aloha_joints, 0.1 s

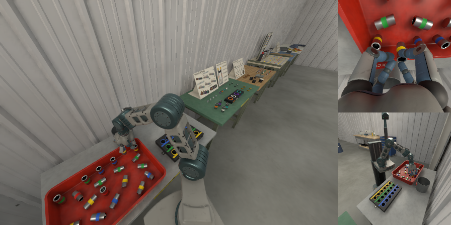R joints 25 -68 20 107 3 38 -23, 541 219 926, 21 15 -97, 42 88 23, 22, tips 0 -14 152, 27 0 156, 0 27 157, -9 0 150. Torso joints 578. Base. Camera 19 129 1561, 72 -31 -63, -39 -92 0
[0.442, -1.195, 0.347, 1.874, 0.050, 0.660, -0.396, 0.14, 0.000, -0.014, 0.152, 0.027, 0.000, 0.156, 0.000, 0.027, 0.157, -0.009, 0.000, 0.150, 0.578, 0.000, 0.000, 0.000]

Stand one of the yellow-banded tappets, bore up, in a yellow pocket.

[0.440, -1.192, 0.338, 1.868, 0.050, 0.676, -0.397, 0.04, 0.000, -0.014, 0.152, 0.010, 0.000, 0.149, 0.000, 0.007, 0.147, -0.009, 0.000, 0.149, 0.578, 0.000, 0.000, 0.000]
